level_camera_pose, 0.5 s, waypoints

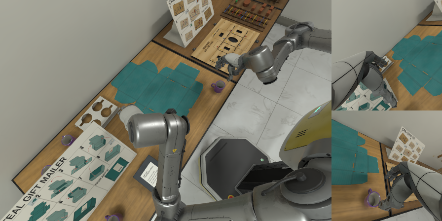R 274 670 507, 0 100 0, -42 0 91, 71, tips 11 7 134, 25 94 135, 6 95 135, -11 95 131. L -121 550 195, 0 100 0, 68 0 -73, 104, tips 9 10 133, 25 -112 135, 7 -113 135, -11 -113 131. Base. Camera 1548, -4 91 41, 100 4 0
R568667377500600500458500591071t500500500i500500500m500500500r500500500 L470637299500600500568500427104t500500500i500500500m500500500r500500500 B500500500

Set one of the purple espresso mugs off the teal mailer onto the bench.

R571681374500600500464500593069t500501500i500499500m500498500r500499500 L470638299
